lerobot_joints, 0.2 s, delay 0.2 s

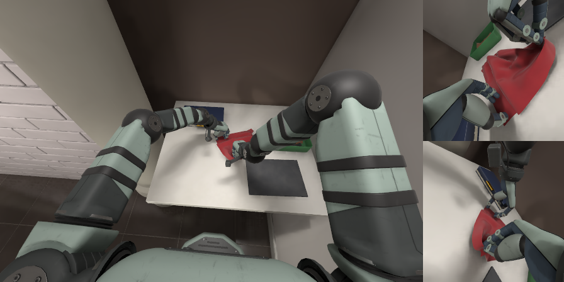R joints 120 -5 18 110 10 26 -4, 500 -74 45, -1 1 -100, 97 25 -1, 0, tips 14 35 104, 20 40 105, 5 37 104, -8 36 47. L joints 93 -1 28 51 -4 -25 -63, 617 -2 17, 0 2 -100, -45 89 2, 30, tips 13 -18 104, 20 -61 106, 5 -61 106, -8 -33 56. Torso joints 788. Base. Head 5 54. Camera 129 6 670, 58 5 -82, 8 -100 0
{"right_j1.pos": 119.8, "right_j2.pos": -4.8, "right_j3.pos": 17.6, "right_j4.pos": 109.9, "right_j5.pos": 10.1, "right_j6.pos": 26.3, "right_j7.pos": -4.1, "right_grip.pos": 0, "right_thumb_x.pos": 13.7, "right_thumb_y.pos": 35.0, "right_thumb_z.pos": 103.8, "right_index_x.pos": 19.8, "right_index_y.pos": 40.4, "right_index_z.pos": 104.9, "right_middle_x.pos": 5.1, "right_middle_y.pos": 36.9, "right_middle_z.pos": 104.0, "right_ring_x.pos": -8.2, "right_ring_y.pos": 36.0, "right_ring_z.pos": 47.3, "left_j1.pos": 92.8, "left_j2.pos": -0.9, "left_j3.pos": 28.4, "left_j4.pos": 50.8, "left_j5.pos": -4.4, "left_j6.pos": -25.2, "left_j7.pos": -62.9, "left_grip.pos": 37, "left_thumb_x.pos": 12.7, "left_thumb_y.pos": -18.4, "left_thumb_z.pos": 104.5, "left_index_x.pos": 20.3, "left_index_y.pos": -60.9, "left_index_z.pos": 105.7, "left_middle_x.pos": 5.2, "left_middle_y.pos": -61.1, "left_middle_z.pos": 105.5, "left_ring_x.pos": -8.4, "left_ring_y.pos": -33.4, "left_ring_z.pos": 55.7, "t1.pos": 787.5, "forward.pos": 0.0, "left.pos": 0.0, "turn_left.pos": 0.0, "pan.pos": 4.6, "tilt.pos": 54.4}

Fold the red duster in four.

{"right_j1.pos": 119.8, "right_j2.pos": -4.8, "right_j3.pos": 17.6, "right_j4.pos": 109.9, "right_j5.pos": 10.2, "right_j6.pos": 26.3, "right_j7.pos": -4.0, "right_grip.pos": 0, "right_thumb_x.pos": 16.8, "right_thumb_y.pos": 64.3, "right_thumb_z.pos": 86.9, "right_index_x.pos": 14.8, "right_index_y.pos": 25.5, "right_index_z.pos": 97.0, "right_middle_x.pos": 2.6, "right_middle_y.pos": 24.3, "right_middle_z.pos": 95.1, "right_ring_x.pos": -8.2, "right_ring_y.pos": 35.2, "right_ring_z.pos": 48.0, "left_j1.pos": 92.3, "left_j2.pos": -1.0, "left_j3.pos": 28.3, "left_j4.pos": 50.4, "left_j5.pos": -4.5, "left_j6.pos": -25.2, "left_j7.pos": -63.0, "left_grip.pos": 37, "left_thumb_x.pos": 12.9, "left_thumb_y.pos": -18.1, "left_thumb_z.pos": 104.5, "left_index_x.pos": 20.2, "left_index_y.pos": -60.9, "left_index_z.pos": 105.7, "left_middle_x.pos": 5.2, "left_middle_y.pos": -61.1, "left_middle_z.pos": 105.5, "left_ring_x.pos": -8.4, "left_ring_y.pos": -33.3, "left_ring_z.pos": 55.3, "t1.pos": 787.5, "forward.pos": 0.0, "left.pos": 0.2, "turn_left.pos": 0.0, "pan.pos": 4.6, "tilt.pos": 54.4}
